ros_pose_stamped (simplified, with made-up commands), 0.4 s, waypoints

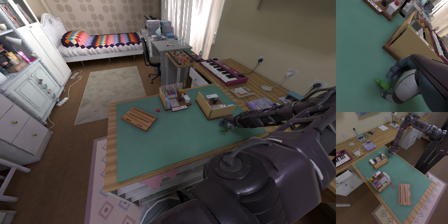R 220 -579 36, -4 2 -100, 89 -45 -5, 26, tips 13 20 104, 20 59 105, 5 58 106, -8 34 56, -18 33 50. Base. Head -38 46. Camera 113 -53 603, 55 -43 -72, -62 -79 0
pose: {position: {x: 0.2197, y: -0.5786, z: 0.0361}, orientation: {x: -0.851, y: -0.524, z: 0.013, w: 0.020}}
gripper: {position: 0.0258}
thumb: {thumb_x: 0.0129, thumb_y: 0.0200, thumb_z: 0.1044}
index: {index_x: 0.0200, index_y: 0.0587, index_z: 0.1051}
middle: {middle_x: 0.0052, middle_y: 0.0581, middle_z: 0.1056}
ring: {ring_x: -0.0084, ring_y: 0.0336, ring_z: 0.0559}
little: {little_x: -0.0179, little_y: 0.0329, little_z: 0.0504}
base: {forward: 0.0000, left: 0.0000, turn_left: 0.000}
head: {pan: -0.665, tilt: 0.804}

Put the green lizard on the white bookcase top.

pose: {position: {x: 0.2205, y: -0.5788, z: 0.0201}, orientation: {x: -0.855, y: -0.518, z: 0.011, w: 0.021}}
gripper: {position: 0.0255}
thumb: {thumb_x: 0.0131, thumb_y: 0.0200, thumb_z: 0.1044}
index: {index_x: 0.0198, index_y: 0.0589, index_z: 0.1054}
middle: {middle_x: 0.0052, middle_y: 0.0582, middle_z: 0.1056}
ring: {ring_x: -0.0085, ring_y: 0.0337, ring_z: 0.0561}
little: {little_x: -0.0176, little_y: 0.0330, little_z: 0.0505}
